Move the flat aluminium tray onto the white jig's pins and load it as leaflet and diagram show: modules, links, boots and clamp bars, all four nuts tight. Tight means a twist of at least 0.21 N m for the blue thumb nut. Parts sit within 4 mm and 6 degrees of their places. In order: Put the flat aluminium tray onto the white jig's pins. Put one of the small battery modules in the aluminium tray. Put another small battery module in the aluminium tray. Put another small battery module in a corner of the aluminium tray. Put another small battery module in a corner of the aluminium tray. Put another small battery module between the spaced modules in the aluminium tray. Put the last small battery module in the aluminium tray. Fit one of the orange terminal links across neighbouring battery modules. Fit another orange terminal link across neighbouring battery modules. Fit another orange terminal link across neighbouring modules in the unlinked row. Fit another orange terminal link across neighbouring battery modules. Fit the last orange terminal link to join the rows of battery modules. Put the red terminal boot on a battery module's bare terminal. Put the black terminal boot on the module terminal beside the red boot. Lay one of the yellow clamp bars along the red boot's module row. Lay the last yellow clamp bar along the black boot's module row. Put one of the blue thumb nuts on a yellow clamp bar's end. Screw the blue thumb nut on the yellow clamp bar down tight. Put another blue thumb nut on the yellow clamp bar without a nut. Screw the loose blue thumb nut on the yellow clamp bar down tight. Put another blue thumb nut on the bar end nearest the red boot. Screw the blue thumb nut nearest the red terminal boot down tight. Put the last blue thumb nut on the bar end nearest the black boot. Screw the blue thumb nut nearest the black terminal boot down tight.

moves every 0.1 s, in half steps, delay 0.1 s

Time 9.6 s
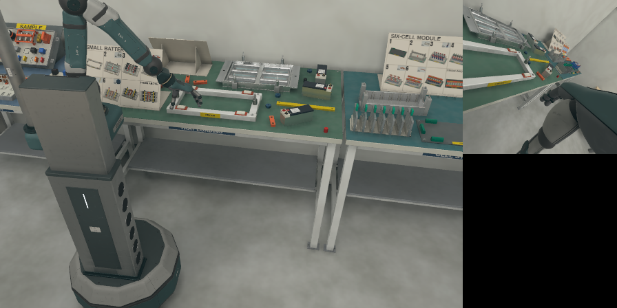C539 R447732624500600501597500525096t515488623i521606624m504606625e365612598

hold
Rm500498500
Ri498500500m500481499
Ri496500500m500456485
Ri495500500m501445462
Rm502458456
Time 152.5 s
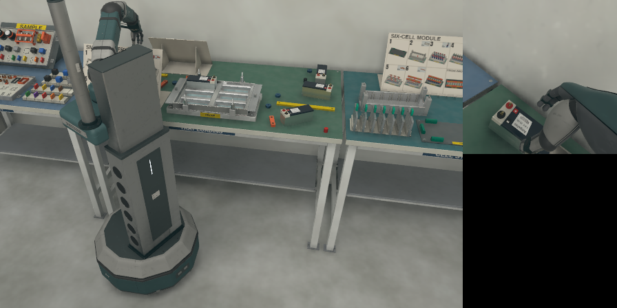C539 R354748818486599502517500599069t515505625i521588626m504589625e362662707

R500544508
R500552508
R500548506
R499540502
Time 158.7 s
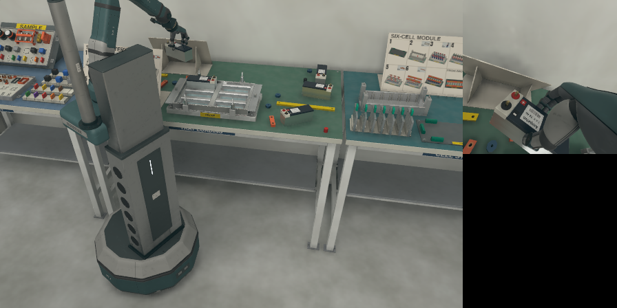C539 R427720749489599509565500576049t515513625i521577625m504577626e382618656

B473500513
B466499516
B460499520
B455499521
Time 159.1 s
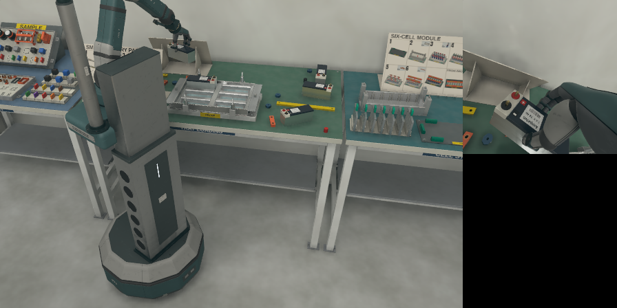C539 R431720744489599509562500579049t515513625i521577625m504577626e388618650

R501492498 B450499523
B444499525
B440499528
B437498530
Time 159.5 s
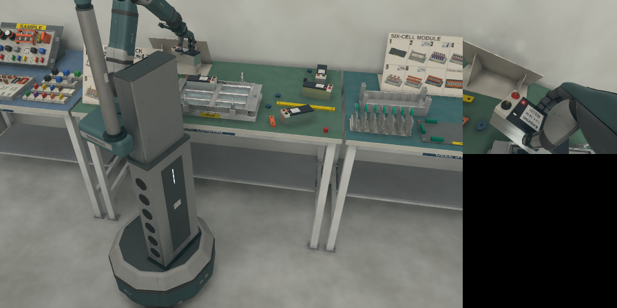C539 R440720733488599508555500583049t515513625i521577625m504577626e408618634

B434498532
R498494499 B431498531
B429498532
B428498533
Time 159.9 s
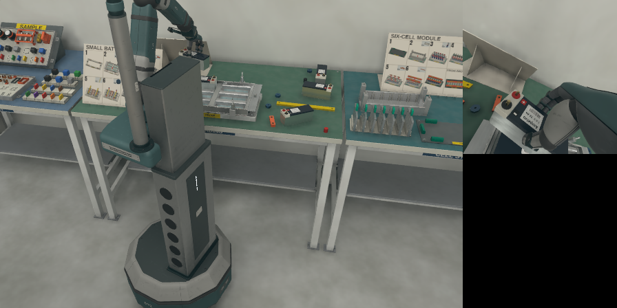C539 R451720723487599507548500588049t515513625i521577625m504577626e424618623

B428498534
B428498534
B429498533
B431498532
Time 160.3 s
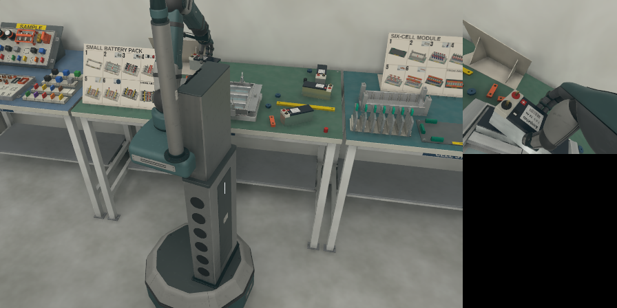C539 R467719709487599505538500593049t515513625i521577625m504577626e455618606

B434498531
B437498529
B440498527
B444498525
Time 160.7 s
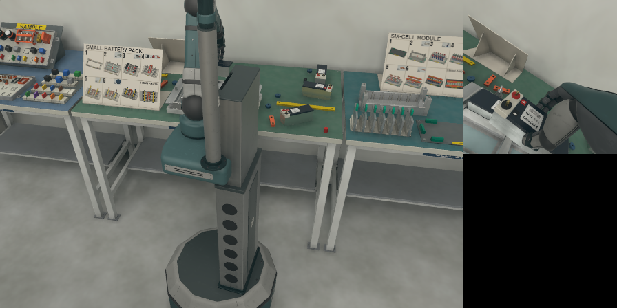C539 R479719701486599504530500595049t515513625i521577625m504577626e473618598

B450498523
B455499520
B461499517
R500494500 B466499515
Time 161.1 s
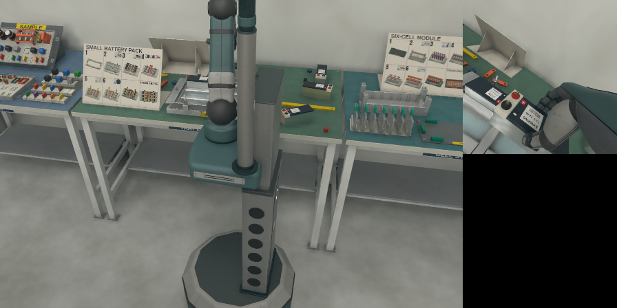C539 R492719694486599503522500598049t515513625i521577625m504577626e496618591

B473499512
Rt500520496i500488498 B480499508
R499494499 B487499505
B493499503
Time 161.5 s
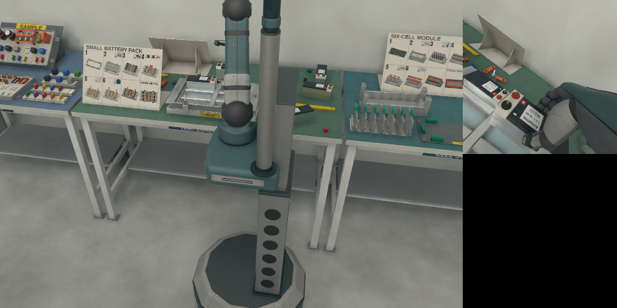C539 R498719692486599502519500598049t515513625i521577625m504577626e504618589

hold
Rt502521497i500487498m500492498
hold
hold
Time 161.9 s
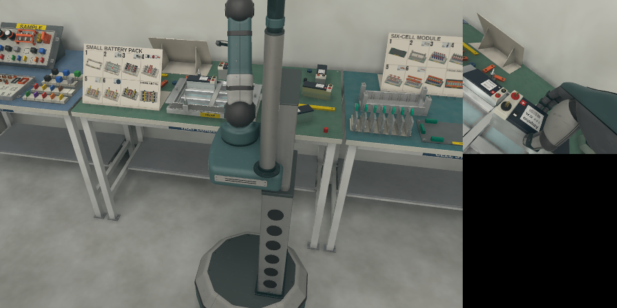C539 R499720692486599502518500598049t514513624i521577625m504577626e505618588

hold
R497524500 B500500500
R494556503
R490580504499500501500
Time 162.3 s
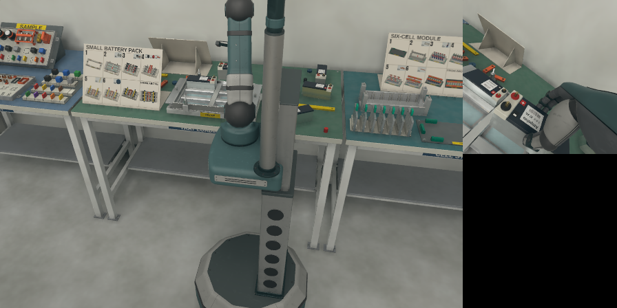C539 R498724692486599502518500598049t514513624i521576625m504577626e505620592

R490586504499500501500t503520497i500488498
R491574503
R493548501
R497520500
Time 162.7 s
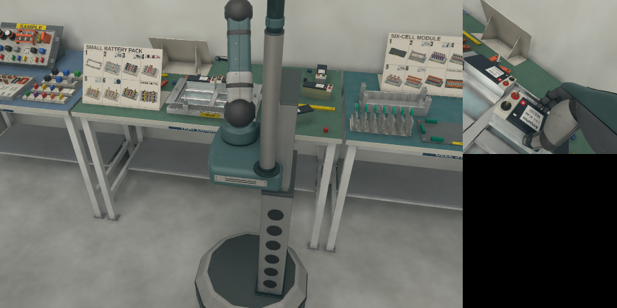C539 R497740693485599501518501598049t515513625i521577626m504577626e504625602

R500502497500500500500
hold
hold
hold
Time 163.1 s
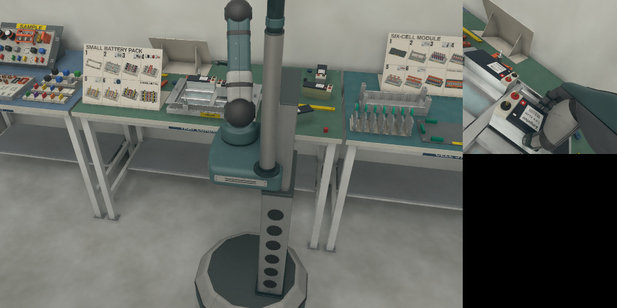C539 R496744693485599502518501598049t515513625i521577626m504577626e504626604

hold
R499492499
hold
R500492497
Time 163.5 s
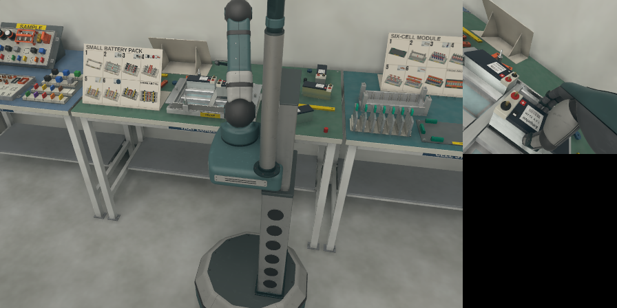C539 R496744693485599502518501598049t515513625i521577626m504577626e504626604

hold
hold
hold
R501498499503500500500
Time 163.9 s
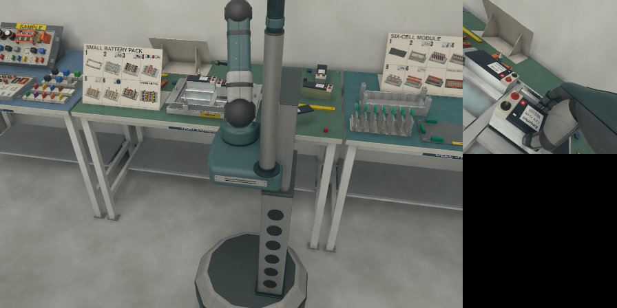C539 R496743693485599502518501598049t515513625i521577626m504577626e504626604

R502504496
R502508496
R501510499
R499510499
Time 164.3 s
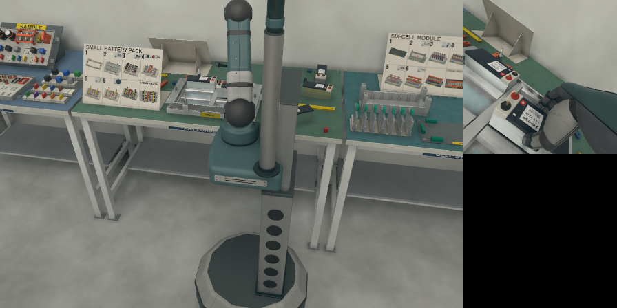C539 R497745692485599503518500598049t515513625i521577626m504577626e504627605

R499508499
R496506498501500501500
R494504500
R496506498
